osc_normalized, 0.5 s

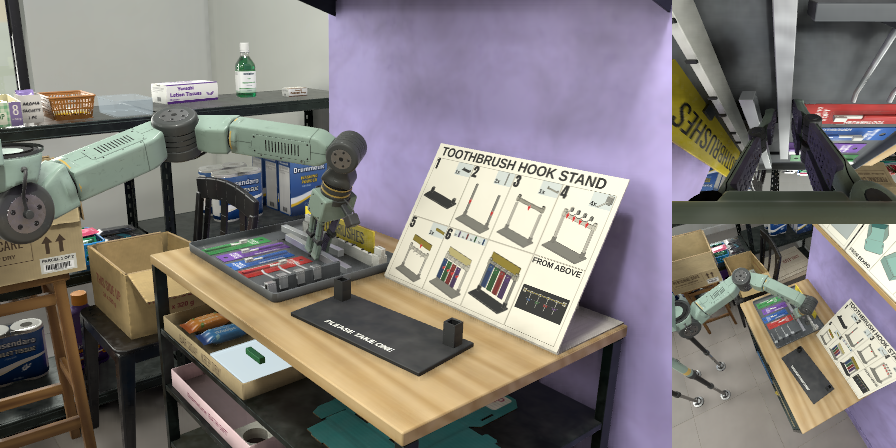R 818 -19 876, -6 39 -92, -99 -16 0, 20. Base. Camera 221 -1261 1350, 44 85 -29, 89 -46 0

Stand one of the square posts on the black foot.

[-0.004, 0.017, -0.038, 0.000, 0.000, 0.000, 0.67, 0.000, 0.000, 0.000]
